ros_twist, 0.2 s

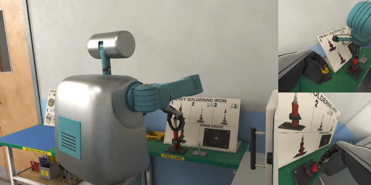R 479 -31 132, 0 0 -100, 63 -78 0, 17, tips 21 31 124, 22 62 125, 3 63 124. L 416 168 199, 7 -50 -86, -100 0 -8, 21, tips 15 -29 124, 21 -65 126, 4 -65 125. Base. Camera -626 -941 586, 67 72 -17, 72 -69 -7

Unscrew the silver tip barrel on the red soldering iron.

right_twist: {linear: {x: -0.002, y: -0.001, z: 0.000}, angular: {x: 0.00, y: -0.01, z: 1.91}}
right_gripper: {position: 0.000}
right_thumb: {thumb_x: -0.001, thumb_y: 0.008, thumb_z: -0.003}
right_index: {index_x: 0.000, index_y: 0.000, index_z: 0.000}
right_middle: {middle_x: 0.003, middle_y: -0.007, middle_z: -0.005}
left_twist: {linear: {x: 0.000, y: 0.000, z: 0.000}, angular: {x: 0.00, y: 0.00, z: 0.00}}
left_gripper: {position: 0.021}
left_thumb: {thumb_x: 0.000, thumb_y: 0.000, thumb_z: 0.000}
left_index: {index_x: 0.000, index_y: 0.000, index_z: 0.000}
left_middle: {middle_x: 0.000, middle_y: 0.000, middle_z: 0.000}
cmd_vel: {linear: {x: 0.000, y: 0.000}, angular: {z: 0.00}}
